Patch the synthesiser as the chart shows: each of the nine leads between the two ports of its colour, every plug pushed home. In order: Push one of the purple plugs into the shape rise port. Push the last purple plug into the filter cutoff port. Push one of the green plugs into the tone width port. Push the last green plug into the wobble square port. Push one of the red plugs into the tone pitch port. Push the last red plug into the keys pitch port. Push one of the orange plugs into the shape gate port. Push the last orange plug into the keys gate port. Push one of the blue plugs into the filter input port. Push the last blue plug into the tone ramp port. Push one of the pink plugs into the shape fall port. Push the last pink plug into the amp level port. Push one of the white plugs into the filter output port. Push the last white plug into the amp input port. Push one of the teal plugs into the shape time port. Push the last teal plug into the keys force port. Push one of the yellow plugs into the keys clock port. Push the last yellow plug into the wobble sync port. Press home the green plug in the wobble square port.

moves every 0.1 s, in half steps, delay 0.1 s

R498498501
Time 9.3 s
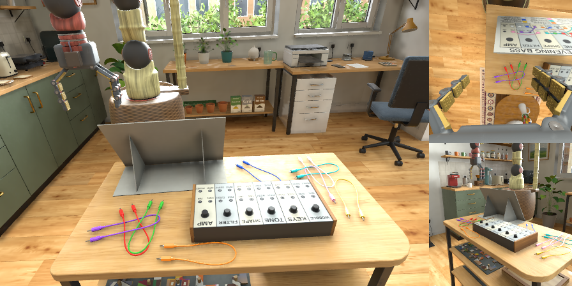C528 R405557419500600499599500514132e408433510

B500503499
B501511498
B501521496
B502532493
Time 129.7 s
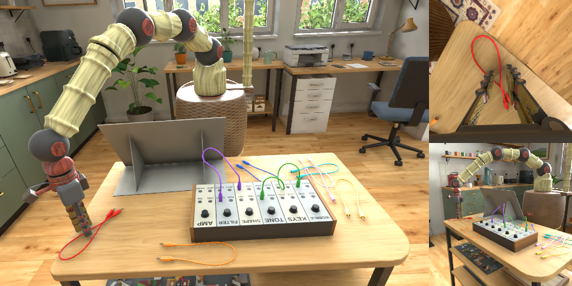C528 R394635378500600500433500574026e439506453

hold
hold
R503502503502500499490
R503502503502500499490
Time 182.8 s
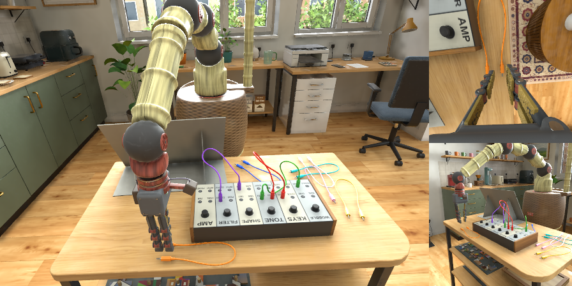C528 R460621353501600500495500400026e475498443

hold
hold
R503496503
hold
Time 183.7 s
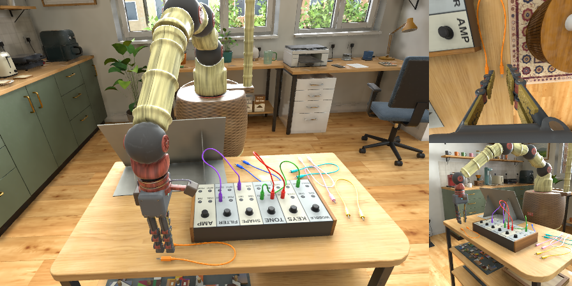C528 R461623353501600500496500400026e475498443

R507544496500502500500
R506548498
R503542500
R501532502
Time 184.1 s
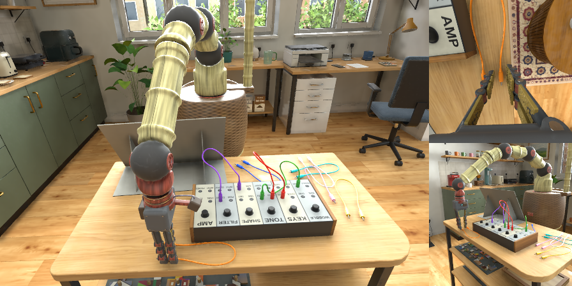C528 R462633352501600501495501400026e476505440

R501522502
R501510504
hold
R501508504
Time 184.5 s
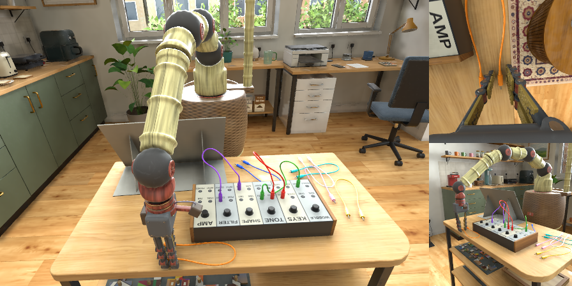C528 R462636352500600500495500400026e476509440

hold
R501508504502500499490
R501506504502500499490
R501504504502500499490
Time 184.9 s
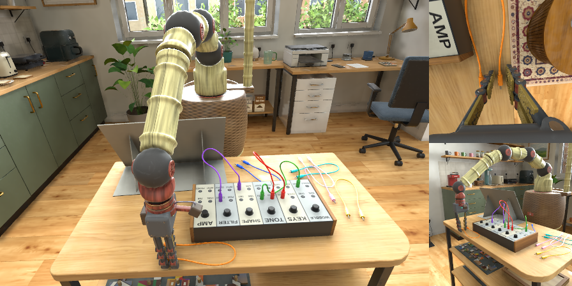C528 R462636352500600500495500400026e476509439

hold
R501504507502500499485
hold
hold
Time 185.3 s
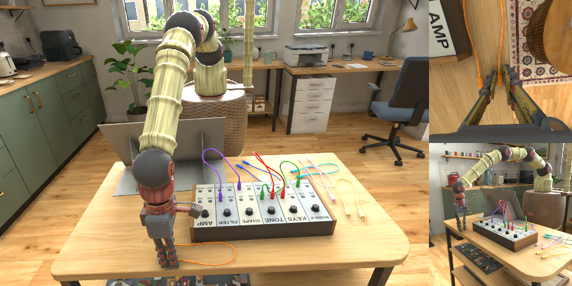C528 R462636351501600499495499400017e476509439

hold
hold
hold
hold
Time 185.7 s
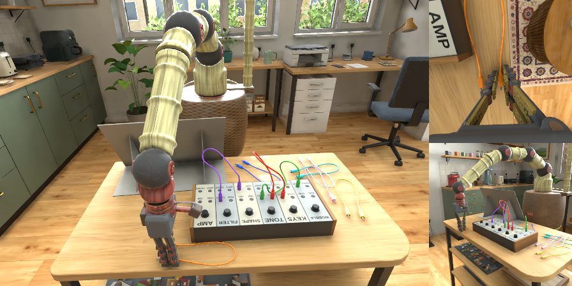C528 R462636351501600500495500400011e475509439

hold
hold
R501484507501500502504
R501462507
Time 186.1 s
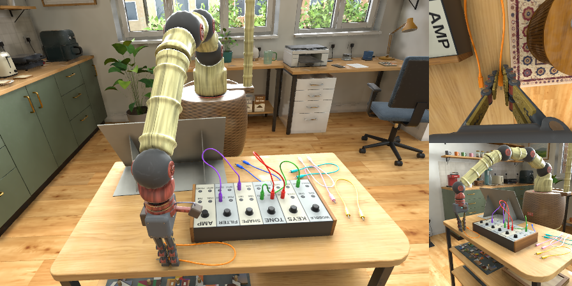C528 R462636352501600500495500400010e475509439

R501426507500494500500
R500402513500486497500
R499388530502466496500
R499386545502444496500
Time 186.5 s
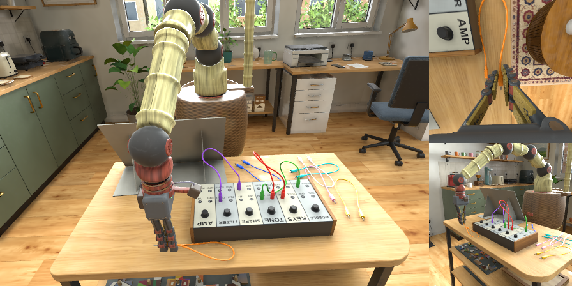C528 R462624353501600500500500400010e476499443

R495382554502428493500
R494380558505422493500
R488380557505418493500
R485382557506416495500
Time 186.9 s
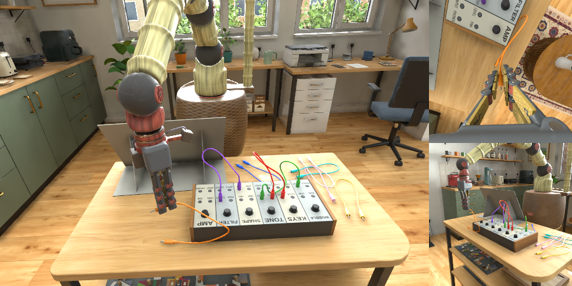C528 R461597365504600501551499414010e475479454

R484382558506416495500
R482386562507414496500
R485396573507410496500
R492412583507408499500
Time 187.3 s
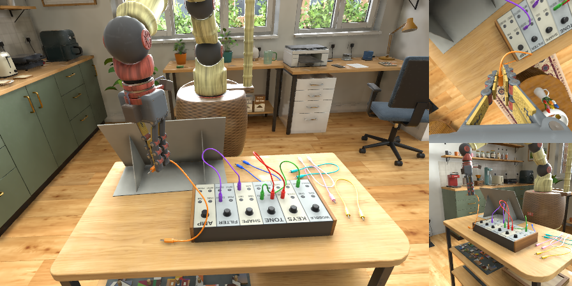C528 R458574377504600507592499460010e475463465

R500432597506410500500
R508450606506410500500
R518472611506414500500
R525490607506420500500
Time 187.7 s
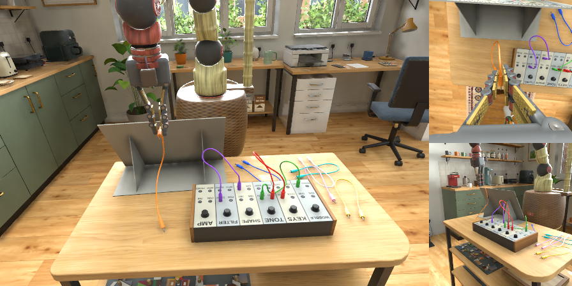C528 R458561397498600510597500523010e478449482

R537508600508424504500
R551516588511424507500
R570530567515428511500
R584540544517432517500
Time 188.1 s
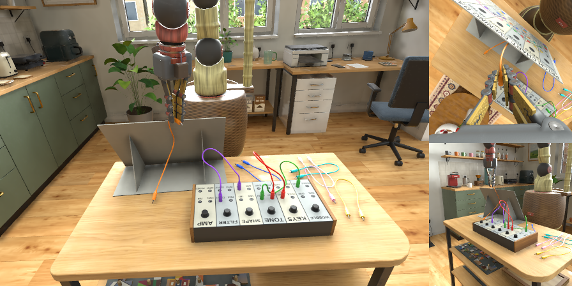C528 R467564416488599511570501571010e485441497

R595552522517440523500
R602556503515448527500
R604558493514456532500
R604556483513460537500
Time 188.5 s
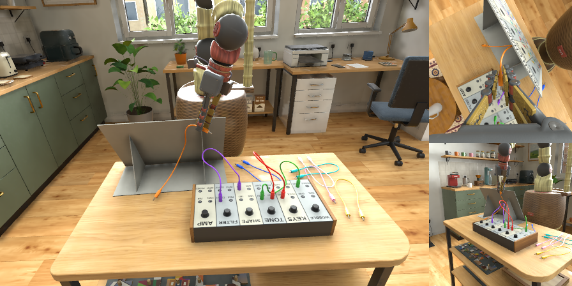C528 R487575419465593513535500594010e497444493

R603554476512466545500
R599552469510472555500
R587546461508482562500
R575542455507490564500
